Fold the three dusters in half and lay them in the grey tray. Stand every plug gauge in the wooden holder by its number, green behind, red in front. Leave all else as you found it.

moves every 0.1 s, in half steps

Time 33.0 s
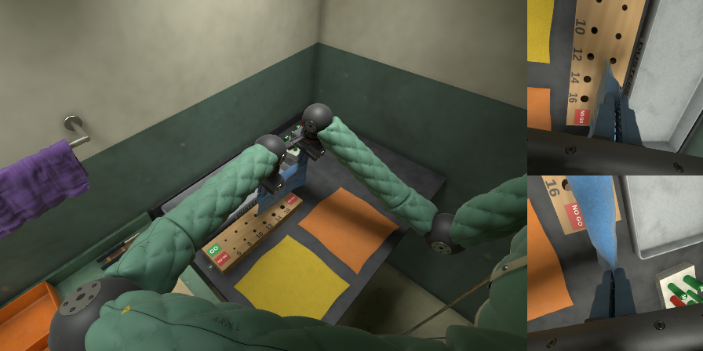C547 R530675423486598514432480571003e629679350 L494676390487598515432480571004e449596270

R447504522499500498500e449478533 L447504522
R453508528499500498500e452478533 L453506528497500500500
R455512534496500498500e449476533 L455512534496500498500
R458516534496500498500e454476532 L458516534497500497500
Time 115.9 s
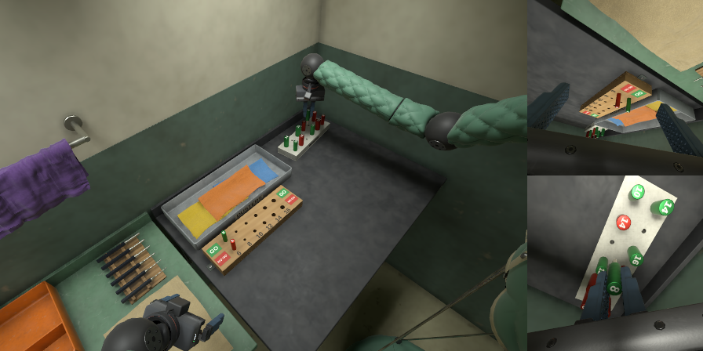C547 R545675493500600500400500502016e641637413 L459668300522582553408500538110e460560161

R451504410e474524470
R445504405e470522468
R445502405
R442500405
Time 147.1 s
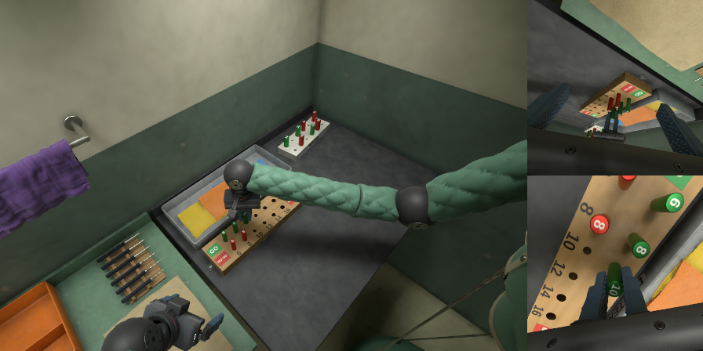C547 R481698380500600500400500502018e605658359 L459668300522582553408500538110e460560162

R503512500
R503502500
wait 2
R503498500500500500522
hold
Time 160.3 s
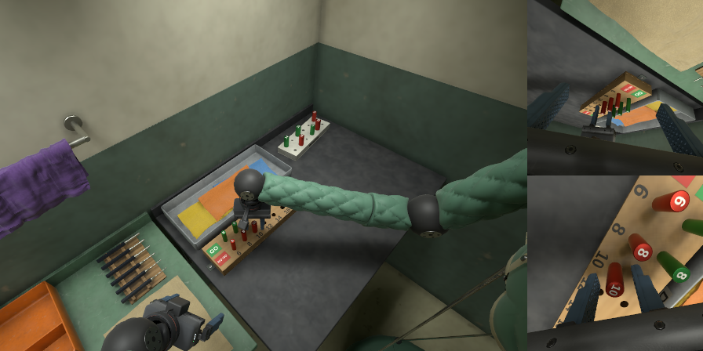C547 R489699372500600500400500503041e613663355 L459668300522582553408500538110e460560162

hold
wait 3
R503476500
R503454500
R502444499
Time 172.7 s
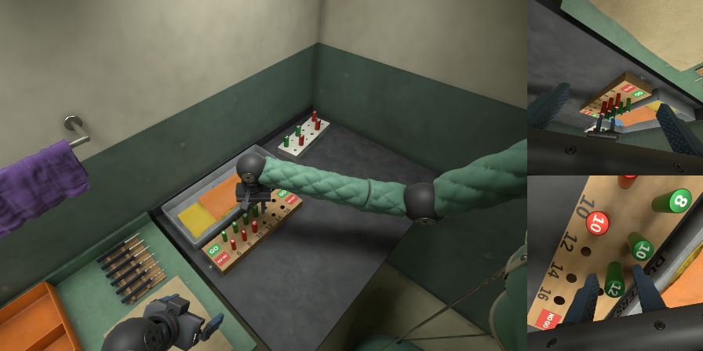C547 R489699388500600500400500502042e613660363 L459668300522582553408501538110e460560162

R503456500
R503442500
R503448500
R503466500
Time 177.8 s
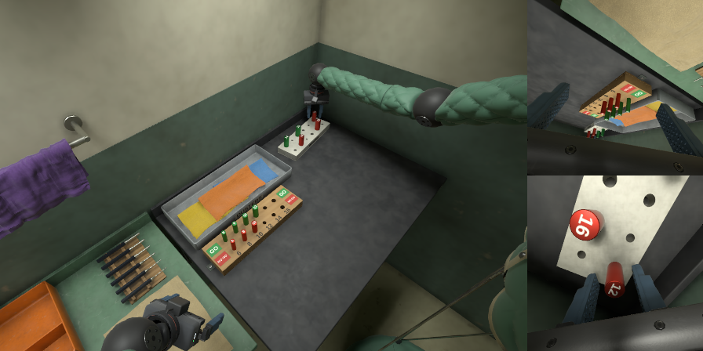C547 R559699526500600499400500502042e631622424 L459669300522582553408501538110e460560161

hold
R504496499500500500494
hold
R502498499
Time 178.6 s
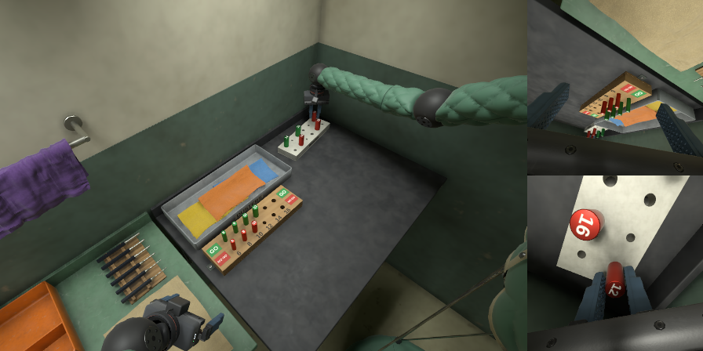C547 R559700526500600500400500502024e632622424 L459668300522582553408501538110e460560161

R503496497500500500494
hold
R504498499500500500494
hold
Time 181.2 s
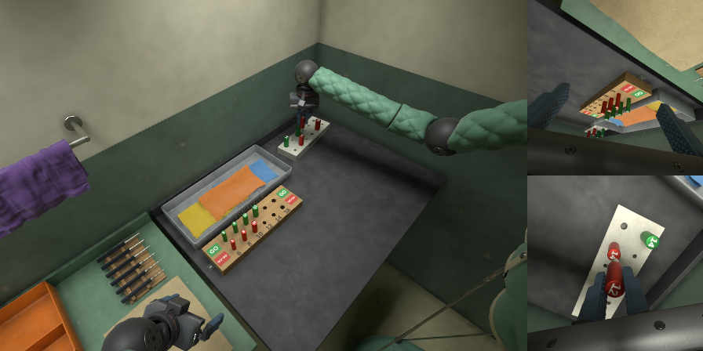C547 R537676481500600500400500502020e640640409 L459668300522582553408500538110e460560161

R439502410e451518468
R440502412e453516467
R443502412
R447502411
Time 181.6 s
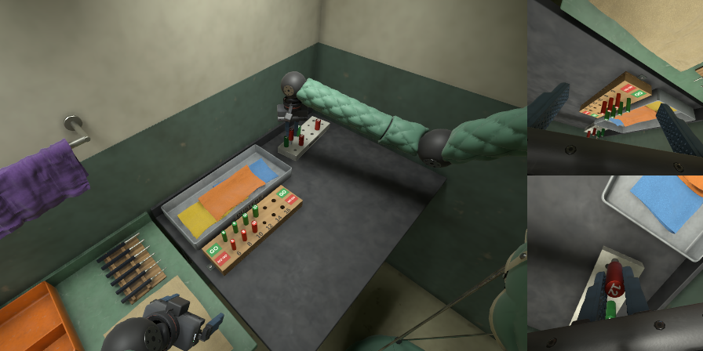C547 R524677463500600500400500502020e633645402 L459669300522582553408501538110e460560161

R453502411
R461502412
R470504410
R483506404
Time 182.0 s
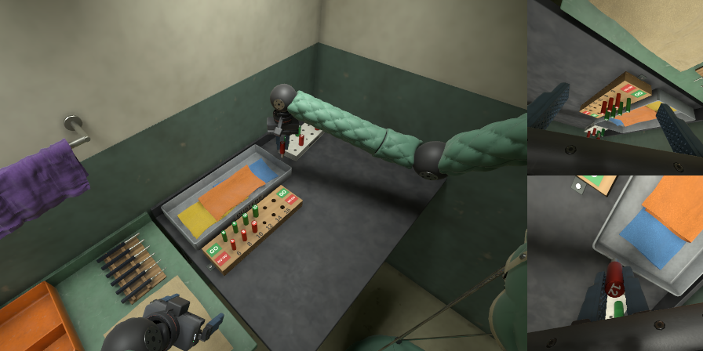C547 R515678445500600500400500502020e629650393 L459669300522582553408501538110e460560161

R492508396
R500510389e502530453
R506512384e507530449
R508512387e507528449
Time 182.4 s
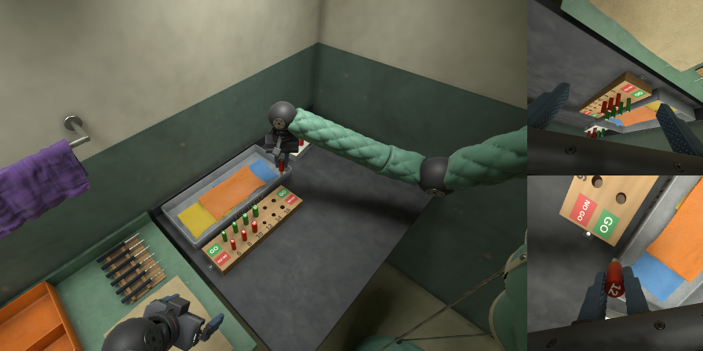C547 R514681423500600500400500502020e631657383 L459668300522582553408500538110e460560161

R507512391
R500514402
R491516410
R479514426
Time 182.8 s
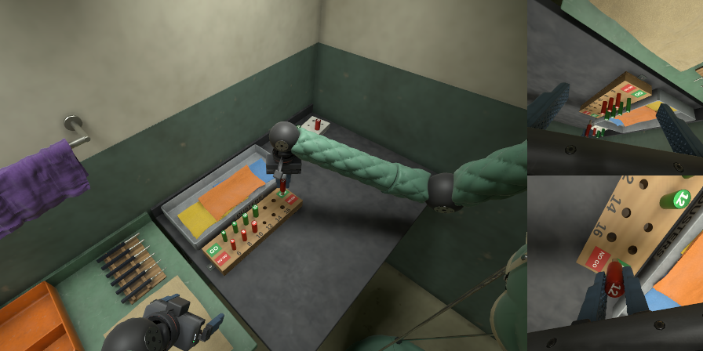C547 R514683404499600500400499502020e633662372 L459668300522582553408500538110e460560162

R471514438
R464510449
R462512453
R461512452
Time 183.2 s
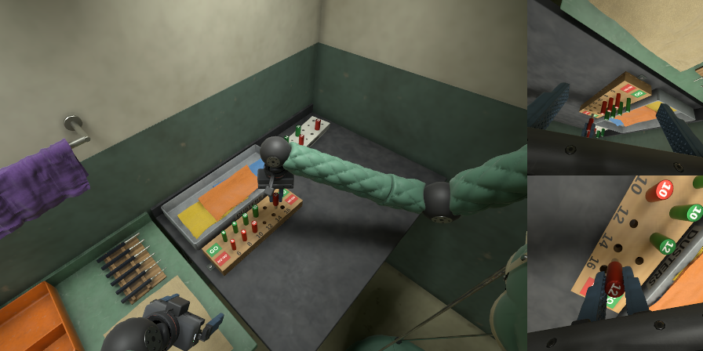C547 R506687390500600500400500502020e627663366 L459669300522582553408501538110e460560162

R464512455e457496481
R463510458e457494484
R467510462e460494484
R478508474e468494488
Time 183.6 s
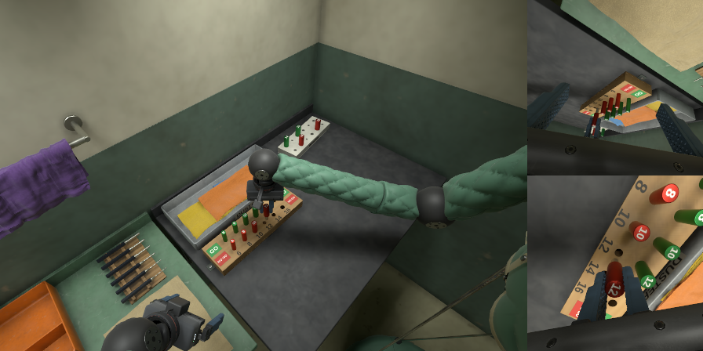C547 R498690381500600500400500502020e620663361 L459668300522582553408500538110e460560162

hold
hold
hold
R504496499
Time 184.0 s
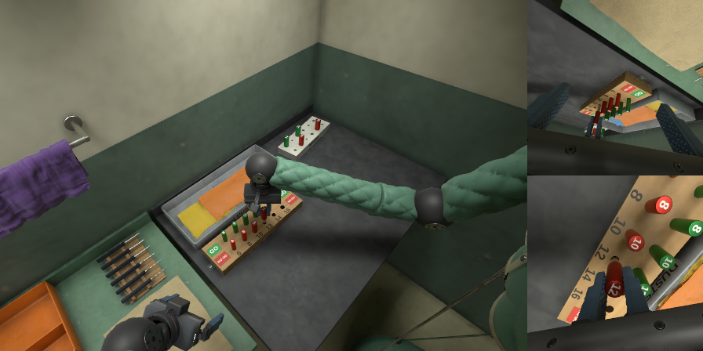C547 R497691380500600500400500502020e620663361 L459668300522582553408500538110e460560162

hold
R502500499
R503506500
R503508500
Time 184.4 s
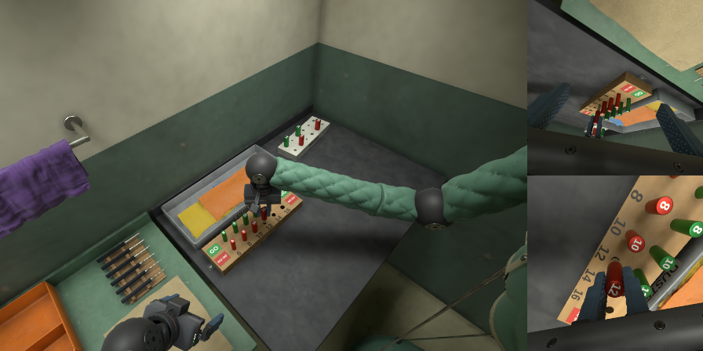C547 R497692380500600500400500502020e620663361 L459668300522582553408500538110e460560162

R503506500
R503506500
R503508500
R503512500
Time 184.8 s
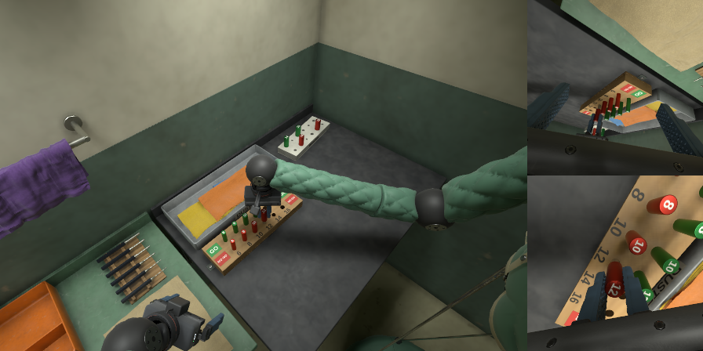C547 R497694380500600500400500502020e620663360 L459668300522582553408500538110e460560162

R503514500
R503518500
R503520500
R503512500
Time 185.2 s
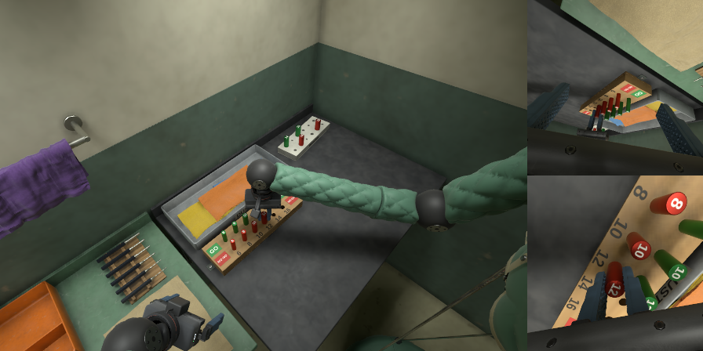C547 R497697380500600500400500502020e621664360 L459668300522582553408500538110e460560162

hold
hold
R503498500500500500524
hold
hold
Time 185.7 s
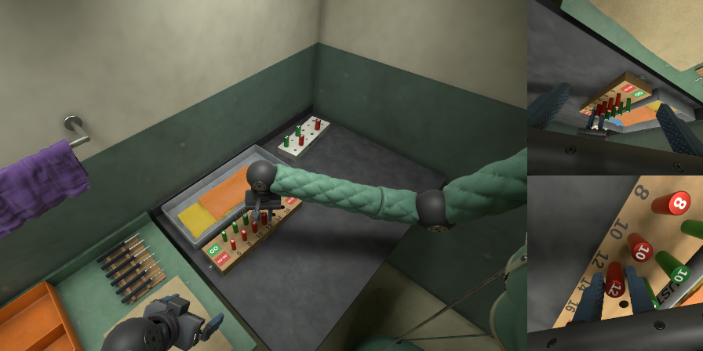C547 R497699380500600500400500502039e621664360 L459668300522582553408500538110e460561162

hold
hold
hold
R503476500
R503456500
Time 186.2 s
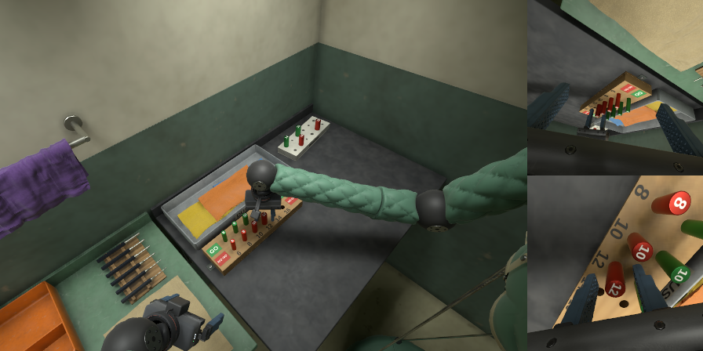C547 R497698380500600500400500502044e621664360 L459668300522582553408500538110e460560162

R502444499
R502448499
R503466500
R503486500
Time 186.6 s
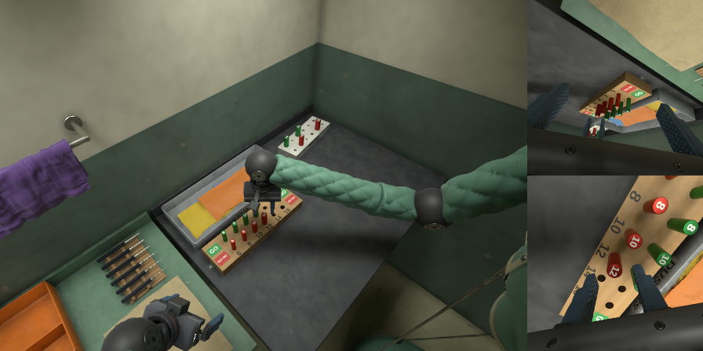C547 R497688380500600500400500502044e619663361 L459668300522582553408500538110e460560162

hold
hold
R514492541e497488527
R524486580e503484550
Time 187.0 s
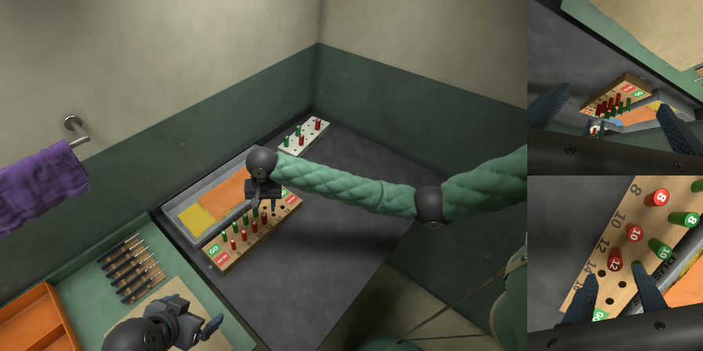C547 R498687385500600500400500502044e619663362 L459668300522582553408500538110e460560162

R531482606e506480559
R528486600e502480551
R527486598e502478551
R525488597e502476551
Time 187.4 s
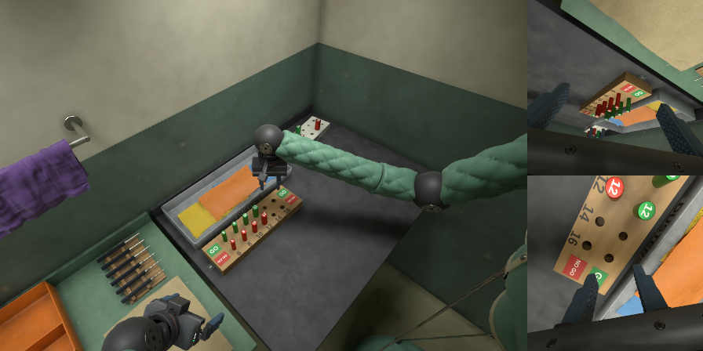C547 R503685406500600500400500502044e623659373 L459668300522582553408500538110e460560162

R526490594e502476548
R527492593e501476547
R528492597e501476547
R526494591e498474544
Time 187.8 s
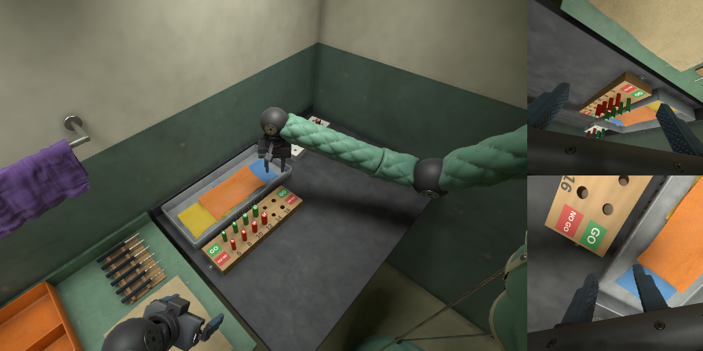C547 R508684425500600499400500502044e625655383 L459668300522582553408500538110e460560162

R527496593e498474544
R526496594e497472545
R528498597e495470546
R529500604e494464548
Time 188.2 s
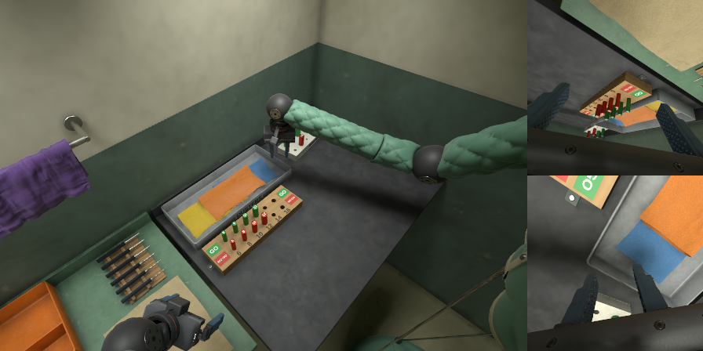C547 R513684443500600500400500502044e627650392 L459668300522582553408500538110e460560161

R530502609e491462548
R530506609e488462547
R529506607e484460546
R527508598e481460543
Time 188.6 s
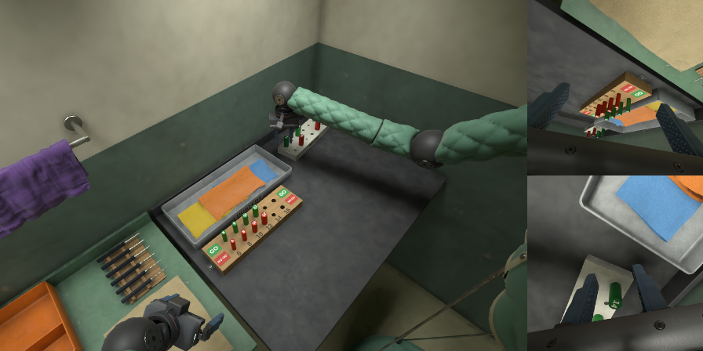C547 R519686468500600499400500502044e627644401 L459668300522582553408500538110e460560161

R525510584
R520512570
R516514549
R509514529
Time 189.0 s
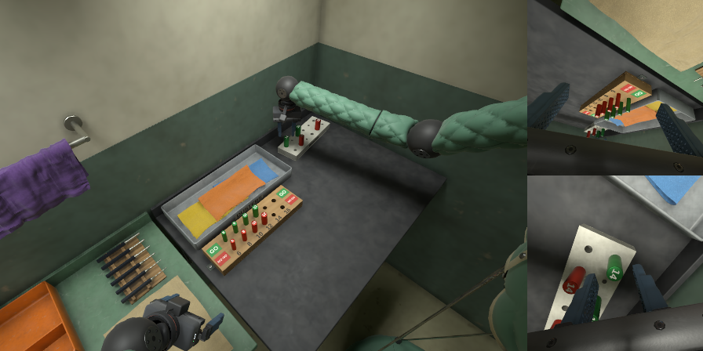C547 R522689480500600499400500502044e626638407 L459668300522582553408500538110e460560161

R506524510
R504532502
R504544499
R503544500
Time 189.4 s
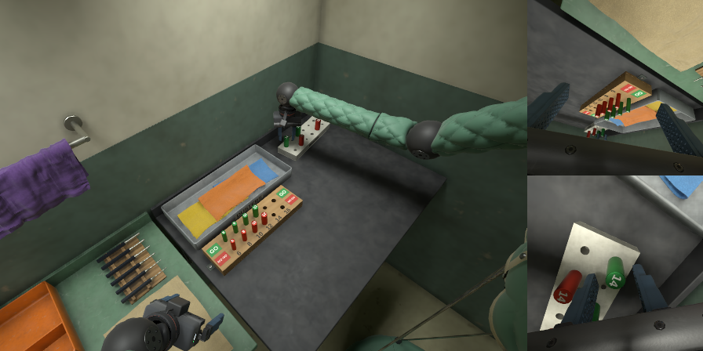C547 R523695481500600500400500502044e625639406 L459668300522582553408500538110e460560161

R502530499
hold
hold
hold
R503496500500500500494
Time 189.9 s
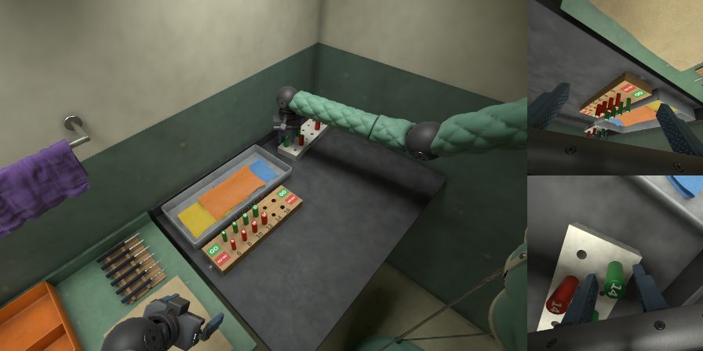C547 R522700481500600500400500502044e625639405 L459668300522582553408500538110e460560161

hold
hold
R504498499500500500494
hold
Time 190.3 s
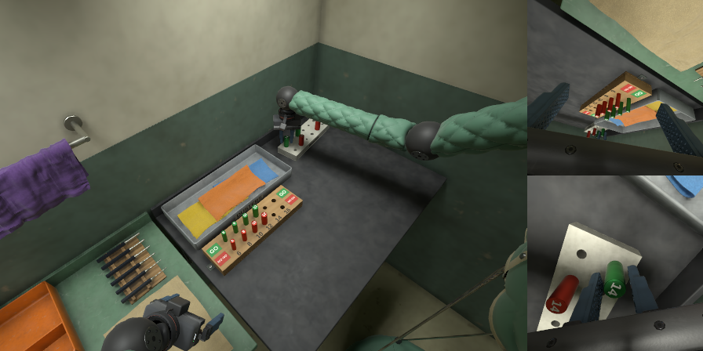C547 R522699481500600500400500502032e624639405 L459668300522582553408501538110e460560161

R503498500500500500494
hold
R502496499501500502494
hold
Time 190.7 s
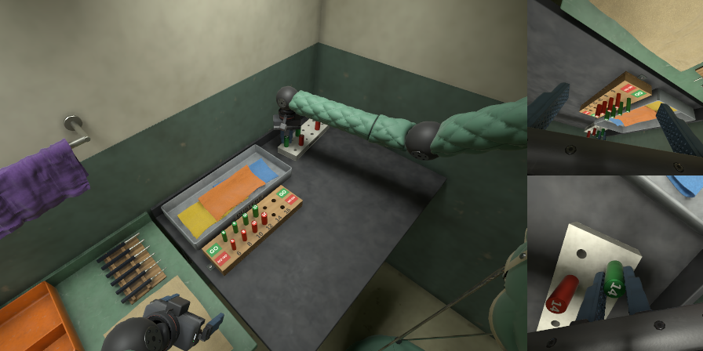C547 R522699482500600500400500502022e625639405 L459668300522582553408500538110e460560161

R504496499500500500494
hold
hold
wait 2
R502488499
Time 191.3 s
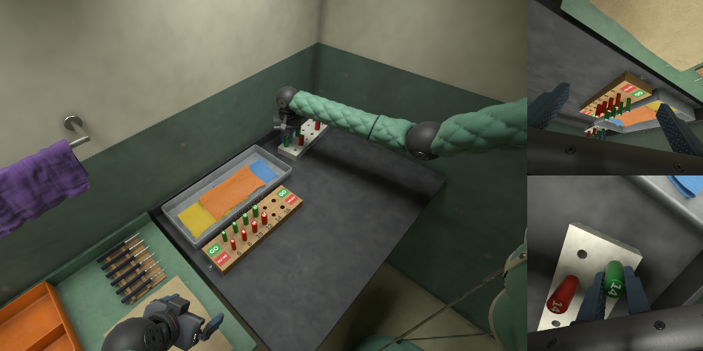C547 R523699481500600500400500502022e625639405 L459668300522582553408501538110e460560161

R503476500
R503462500
R503452500
R503440500
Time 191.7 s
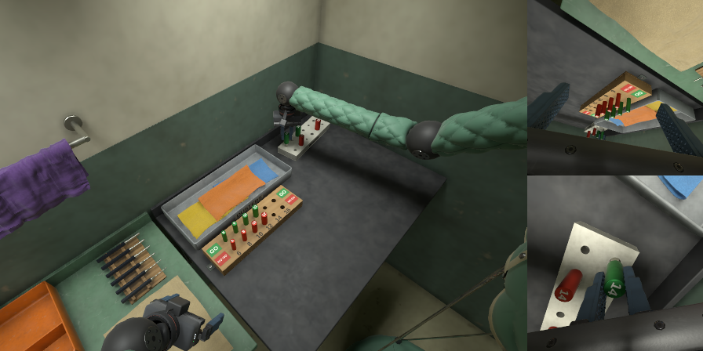C547 R522694481500600500400500502022e625639406 L459668300522582553408501538110e460560161

R503426497
R502426487
R501434470
R497452439e499508490
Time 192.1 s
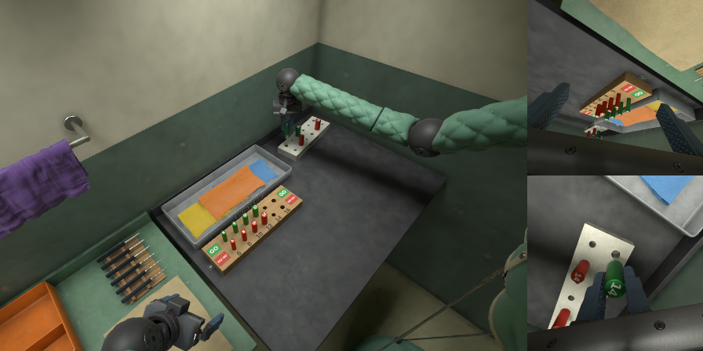C547 R522681480500600500400500502022e627638407 L459668300522582553408501538110e460560161

R494468413e503522476
R492486399e504532465
R493500397e499534459
R491508394e496534456
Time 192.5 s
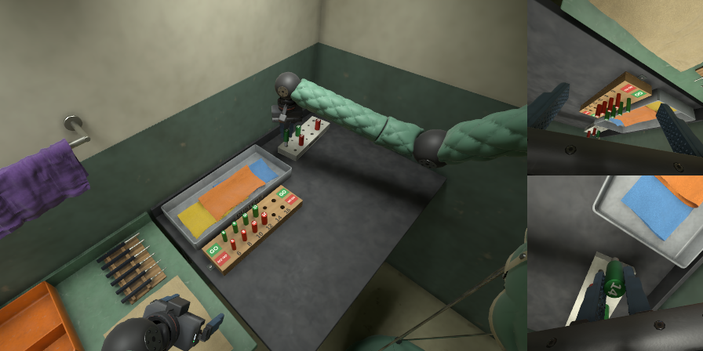C547 R521676462500600501400500502022e631645401 L459669300522582553408500538110e460560161

R486512395e494532453
R482514397e486528454
R478510398e481526453
R472510397e476524454
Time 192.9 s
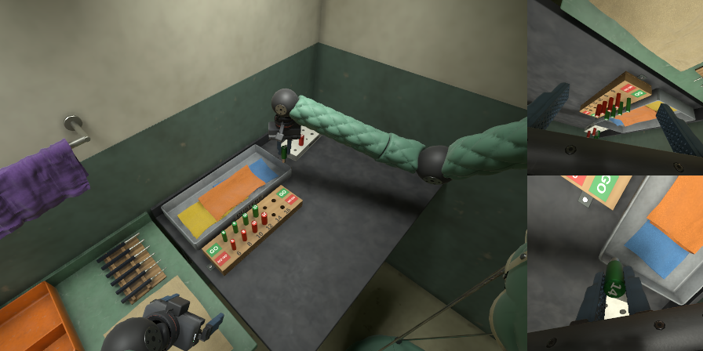C547 R516679438500600500400500502022e631652391 L459668300522582553408500538110e460560161

R468512393498500501500e471522451
R466512397e469518452
R466514400
R467516410
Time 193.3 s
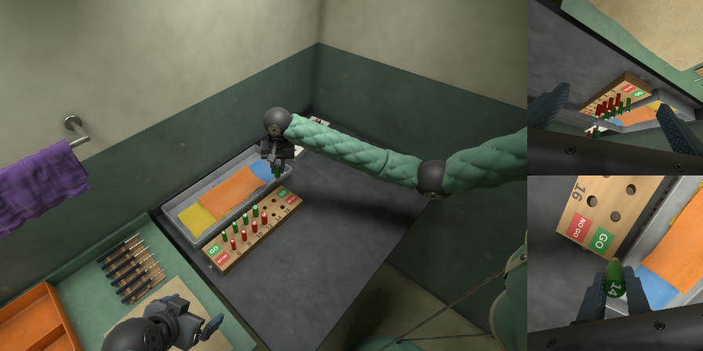C547 R509682417500600500400500502022e627657380 L459669300522582553408500538110e460560162

R464516418
R465518432
R467522441
R471526451
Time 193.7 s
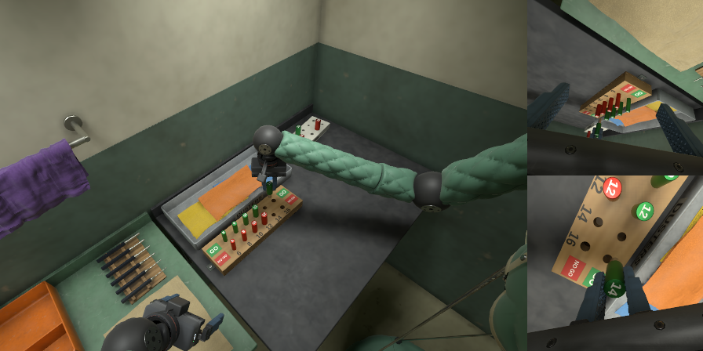C547 R501686402500600500400500502022e622659372 L459669300522582553408501538110e460560162

R475528458
R483518475
hold
hold
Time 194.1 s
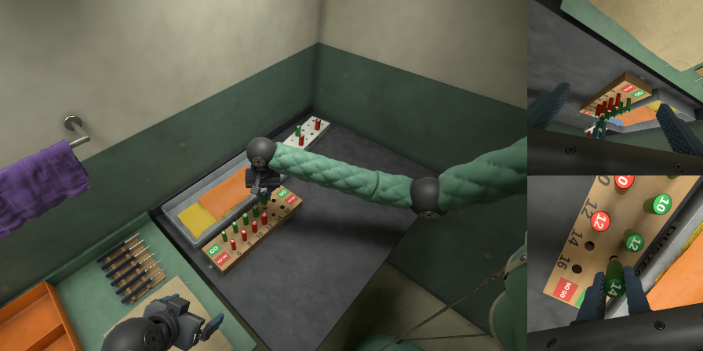C547 R497691396500600500400500502022e619660368 L459669300522582553408501538110e460560162

hold
hold
hold
R504502499
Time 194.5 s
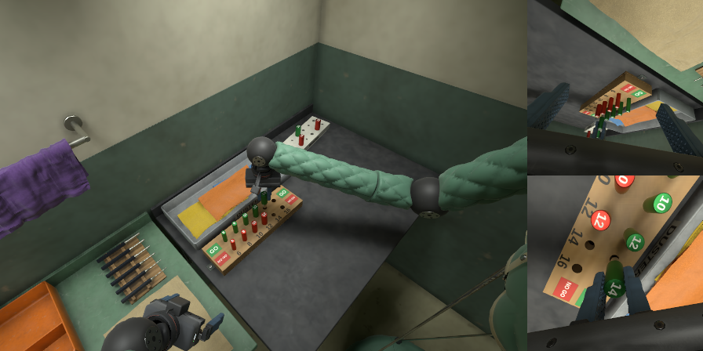C547 R497691396500600500400500502022e619660368 L459668300522582553408500538110e460560162

R504506499
R504508499
R503506500
R503506500
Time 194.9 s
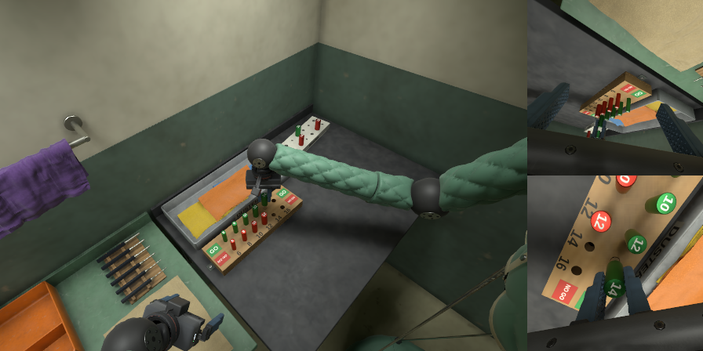C547 R498692396500600500400500502022e620660368 L459668300522582553408500538110e460560162

R503506500
R503510500
R503514500
R503520497e493496504
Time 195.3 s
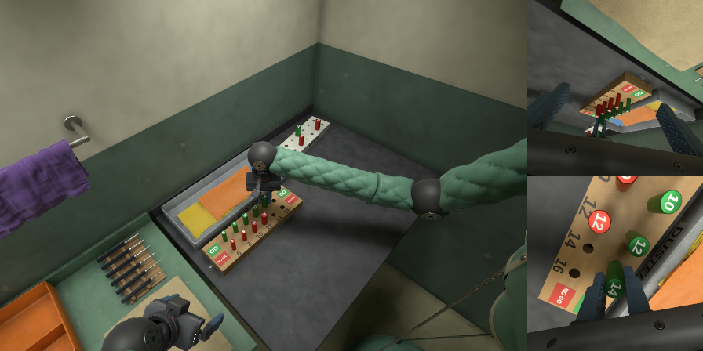C547 R498695396500600500400500502022e620661368 L459668300522582553408500538110e460560162

R503520497
R503514500
hold
hold
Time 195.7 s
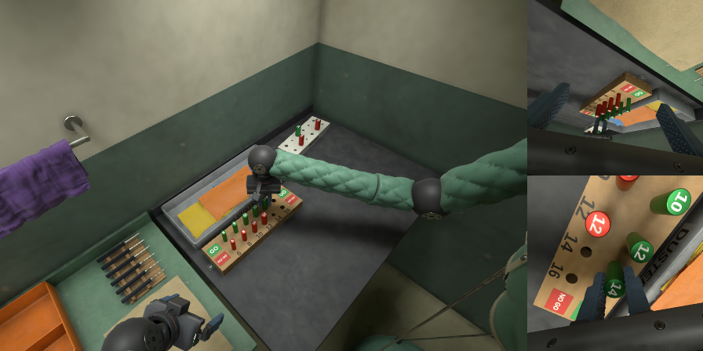C547 R498699396500600500400500502022e620661368 L459668300522582553408500538110e460560162

R503500500500500500522
hold
hold
hold
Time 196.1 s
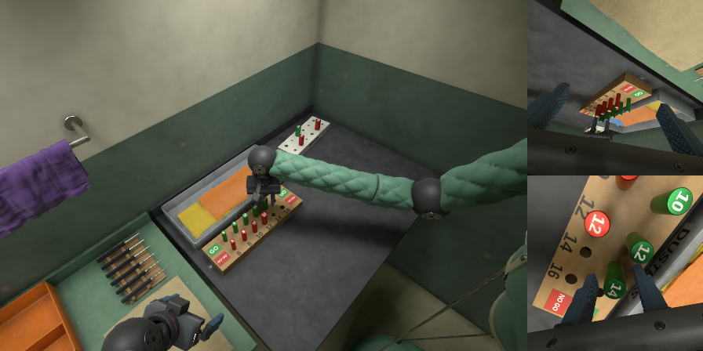C547 R498699396500600500400500502044e620661368 L459669300522582553408501538110e460560162

hold
hold
R503474500
R503454500
R503442500
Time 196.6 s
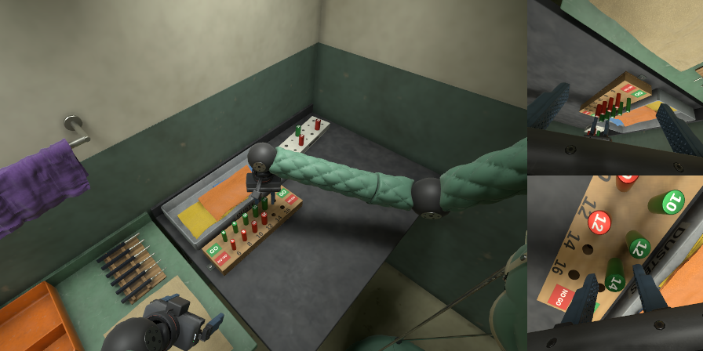C547 R498695396500600500400500502044e620660368 L459668300522582553408500538110e460560162

R503448500
R503464500
hold
hold
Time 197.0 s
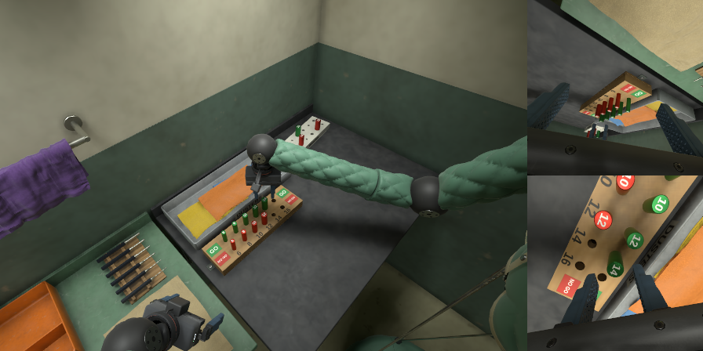C547 R498688396500600500400500502044e619660369 L459668300522582553408501538110e460560162

hold
hold
R520490538
R538484575
R548482596e522482553
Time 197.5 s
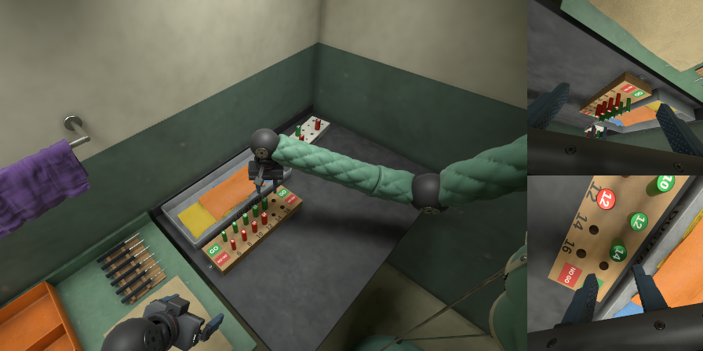C547 R501687403500600500400500502044e621659373 L459669300522582553408501538110e460560162

R548486596e522482553
R547488594e519480550
R546490593e518480545
R545488588e517480544
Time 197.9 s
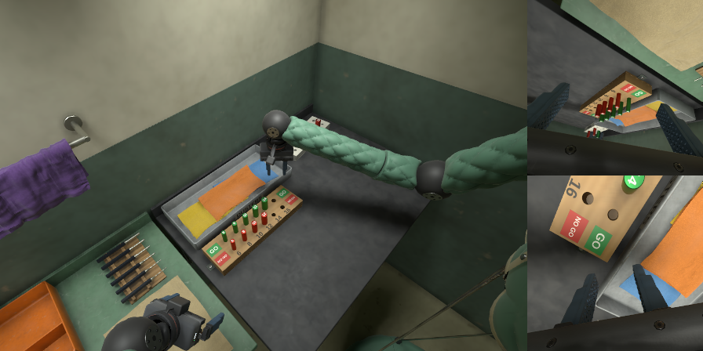C547 R510685423500600500400500502044e628656383 L459668300522582553408500538110e460560162

R545492586e515480542
R545494586
R545496588
R546496590
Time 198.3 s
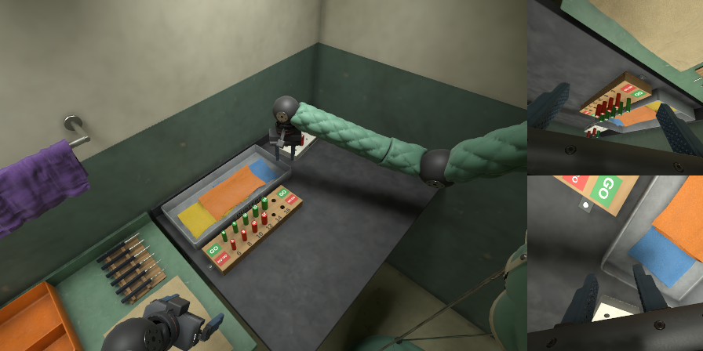C547 R518684438500600500400500502044e633652391 L459668300522582553408500538110e460560161

R547500591
R551502599
R551506599
R552506603
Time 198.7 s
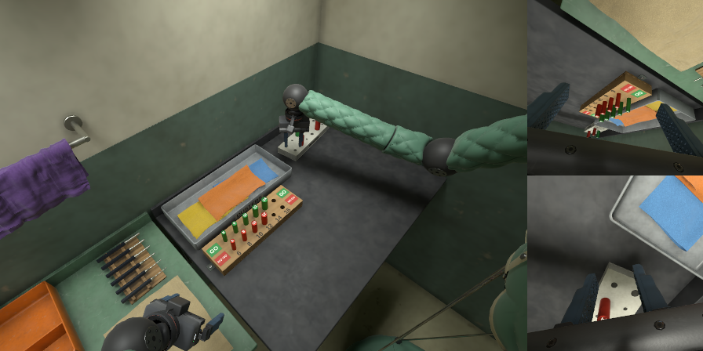C547 R529685461500600499400500502044e638648399 L459668300522582553408500538110e460560161

R547508597
R545510588e503468540
R536512569
R527514550
